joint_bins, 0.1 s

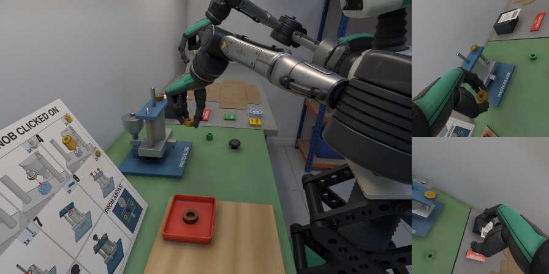R joints 123 45 -84 98 -104 88 -125, 582 -154 271, 1 0 -100, 100 -6 1, 42, tips 15 18 124, 24 76 126, 6 75 125, -10 40 66, -21 39 60. L joints 127 57 -102 116 86 -60 34, 523 125 172, 1 0 -100, -88 48 -1, 24, tips 15 -25 124, 24 -64 125, 6 -64 126, -11 -42 57, -22 -41 52. Torso joints 180. Base. Camera 358 685 422, 19 -87 -46, -98 -22 2

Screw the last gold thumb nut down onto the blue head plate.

127 128 128 128 128 127 128 113 128 128 128 128 128 128 128 128 128 128 128 128 128 128 128 131 118 126 116 127 122 140 23 128 126 127 128 129 128 128 129 128 128 127 127 128 128 128 129 128 128 128
